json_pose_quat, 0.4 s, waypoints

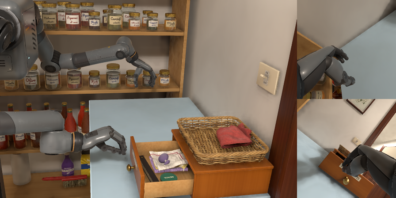R 419 -218 91, 71 9 -70, 69 12 71, 0, tips 17 40 123, 24 54 125, 6 52 125, -13 52 121. L 586 343 126, 0 -1 -100, -99 -12 0, 62, tips 17 -7 123, 27 -86 124, 6 -86 125, -16 -86 121. Base. Camera 342 -1144 630, 17 92 -36, 99 -16 4
{"right": {"position": [0.419, -0.218, 0.091], "rotation": [0.259, 0.601, 0.700, 0.285], "gripper": 0.000, "thumb": [0.017, 0.040, 0.123], "index": [0.024, 0.054, 0.125], "middle": [0.006, 0.052, 0.125], "ring": [-0.013, 0.052, 0.121]}, "left": {"position": [0.586, 0.343, 0.126], "rotation": [0.005, 0.748, -0.664, 0.002], "gripper": 0.062, "thumb": [0.017, -0.007, 0.123], "index": [0.027, -0.086, 0.124], "middle": [0.006, -0.086, 0.125], "ring": [-0.016, -0.086, 0.121]}, "base": [0.000, 0.000, 0.000]}

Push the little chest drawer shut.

{"right": {"position": [0.430, -0.210, 0.068], "rotation": [0.298, 0.629, 0.653, 0.298], "thumb": [0.018, 0.053, 0.119], "index": [0.024, 0.046, 0.122], "middle": [0.006, 0.047, 0.123]}, "left": {"middle": [0.006, -0.087, 0.125], "ring": [-0.016, -0.087, 0.121]}, "base": [0.000, 0.000, 0.001]}
